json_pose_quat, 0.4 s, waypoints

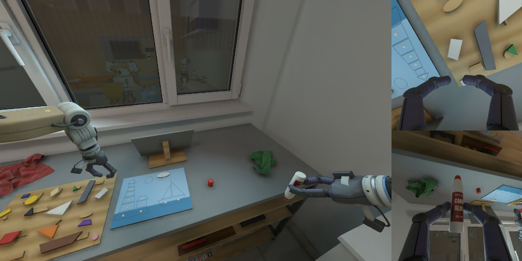R 440 -217 194, 50 48 -72, -68 73 1, 19, tips 0 -18 146, 0 18 146. L 393 511 64, 0 0 -100, -13 99 0, 20, tips 0 19 130, 0 -18 131. Base. Head 14 31. Camera 117 23 547, 83 21 -52, 25 -97 0
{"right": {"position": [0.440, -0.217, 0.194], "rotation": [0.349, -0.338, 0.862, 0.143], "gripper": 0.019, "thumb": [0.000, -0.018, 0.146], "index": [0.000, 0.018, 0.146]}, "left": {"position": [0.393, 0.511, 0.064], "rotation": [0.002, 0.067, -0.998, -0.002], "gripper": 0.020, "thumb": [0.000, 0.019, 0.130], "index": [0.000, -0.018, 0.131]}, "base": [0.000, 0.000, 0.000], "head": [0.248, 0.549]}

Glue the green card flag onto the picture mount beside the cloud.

{"right": {"gripper": 0.004, "thumb": [0.000, 0.004, 0.137], "index": [0.000, -0.012, 0.131]}, "left": {"position": [0.341, 0.615, 0.061], "rotation": [0.002, 0.317, -0.948, -0.001], "thumb": [0.000, 0.018, 0.130]}}
